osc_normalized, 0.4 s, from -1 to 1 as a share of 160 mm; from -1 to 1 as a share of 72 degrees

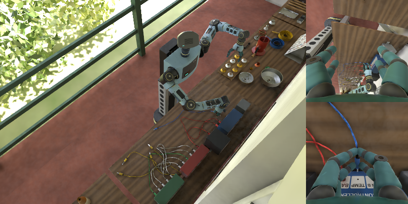R 473 6 863, -8 -1 -100, 1 100 -1, 0, tips 19 -4 131, 19 6 132, -19 11 130, -19 -10 130. L 298 411 1135, 4 -26 -96, 98 18 -1, 88, tips 19 52 131, 19 -52 131, -19 -52 131, -19 52 131. Base. Camera 774 -1025 2594, -40 35 -85, 72 70 -5

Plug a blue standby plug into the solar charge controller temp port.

[0.098, -0.001, -0.046, 0.000, 0.000, 0.000, 0.99, 0.000, 0.000, 0.000, 0.000, 0.000, 0.000, 0.000, 0.000, 0.000, 0.000, 0.000, 0.000, 0.000, -0.002, 0.001, 0.000, 0.000, 0.000, -0.58, 0.000, 0.000, 0.000, 0.000, 0.000, 0.000, 0.000, 0.000, 0.000, 0.000, 0.000, 0.000, 0.000, 0.000, 0.000]
